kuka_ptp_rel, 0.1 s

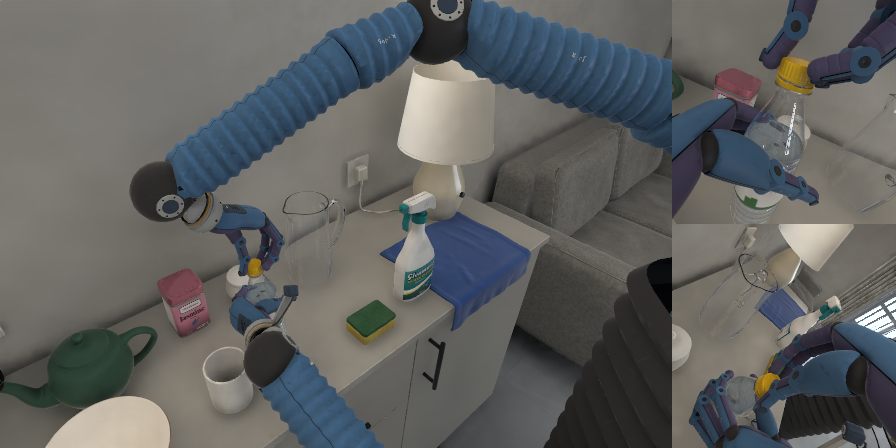R joints 111 6 -139 60 130 -107 172, 817 -142 1041, -9 -5 -99, -74 -67 10, 26, tips 14 23 144, 24 64 142, 6 64 143, -10 58 137. L joints 41 11 -42 82 68 -42 40, 792 -181 927, -21 -88 -42, -97 23 1, 42, tips 13 -6 147, 23 -60 142, 5 -66 142, -11 -77 138. Torso joints 435. Camera 600 461 1562, 8 -82 -57, -100 -9 -1

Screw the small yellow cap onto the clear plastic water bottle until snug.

R: PTP_REL {A1 0.61, A2 -0.96, A3 -2.32, A4 -0.50, A5 2.64, A6 0.65, A7 0.12}
R: GRIP(10.4)
L: PTP_REL {A1 0.05, A2 -0.01, A3 0.00, A4 0.04, A5 -0.04, A6 -0.05, A7 0.08}
L: GRIP(27.8)
L: SET_thumb({thumb_x 1.2, thumb_y -0.6, thumb_z -0.3})
L: SET_middle({middle_x 0.2, middle_y -1.0, middle_z 0.8})
SET_torso({t1 -0.8})
